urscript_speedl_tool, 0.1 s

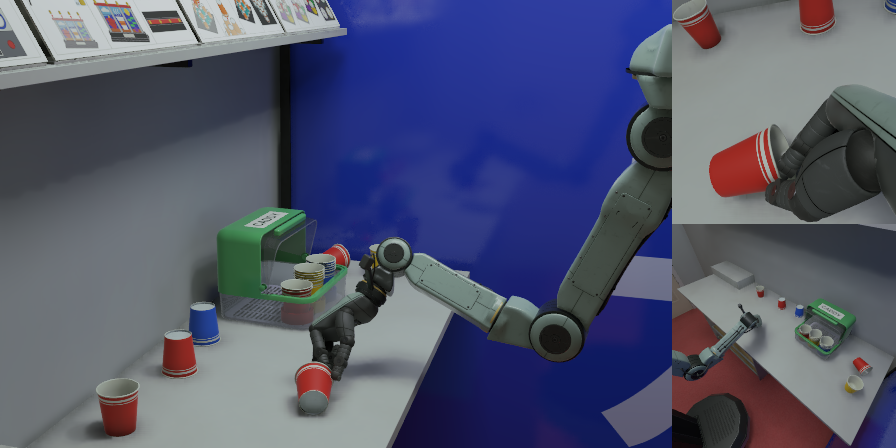R -4 691 1494, -3 68 -73, -87 34 36, 0, tips 20 46 149, 22 63 151, 8 52 90, -13 49 80. Base. Camera 742, 0 26 97, 100 -1 0

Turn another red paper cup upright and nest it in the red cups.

speedl(in_tool([0.007, -0.003, -0.005, 0.00, 0.00, 0.00]), a=5)
rq_move(255)
set_thumb([-0.001, 0.024, -0.008])
set_index([0.003, -0.041, -0.009])
set_middle([0.000, 0.000, -0.011])
set_ring([0.000, -0.001, -0.010])
set_base([0.000, 0.000, 0.00])
